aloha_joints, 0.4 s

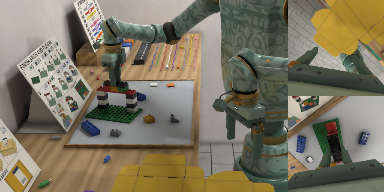R joints 28 46 -16 100 103 -138 117, 438 -388 136, 1 0 -100, -71 -70 0, 31. L joints 44 75 -54 133 105 -106 88, 318 320 168, 0 0 -100, -1 -100 0, 110. Torso joints 386. Base. Camera 905 1207 736, -32 -87 -37, -93 36 -6
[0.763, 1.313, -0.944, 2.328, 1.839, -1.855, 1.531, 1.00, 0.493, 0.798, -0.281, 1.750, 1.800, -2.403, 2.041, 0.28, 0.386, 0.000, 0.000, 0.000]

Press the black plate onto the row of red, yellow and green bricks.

[0.767, 1.308, -0.945, 2.326, 1.844, -1.863, 1.536, 1.00, 0.481, 0.783, -0.276, 1.734, 1.768, -2.387, 2.023, 0.19, 0.385, 0.000, 0.000, 0.000]
